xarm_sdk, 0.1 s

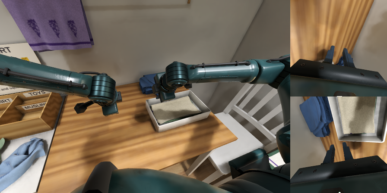R 477 -208 948, 57 -1 -82, -82 0 -57, 26. L 474 8 950, 57 -1 -82, 82 0 57, 27. Base. Head -18 42. Camera 109 -25 1297, 71 -23 -67, -31 -95 0
right.set_servo_cartesian([476.7, -207.9, 948.3, -145.4, -0.4, -90.2])
right.set_gripper_position(201)
left.set_servo_cartesian([474.0, 7.7, 949.5, 144.9, 0.2, 89.6])
left.set_gripper_position(212)
base.move(0.0, 0.0, 0.0)
head.move(-18.1, 42.1)

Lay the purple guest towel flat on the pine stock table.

right.set_servo_cartesian([476.7, -208.3, 948.1, -145.4, -0.3, -90.3])
left.set_servo_cartesian([473.9, 7.4, 949.5, 144.9, 0.2, 89.6])
base.move(0.0, 3.9, 0.0)
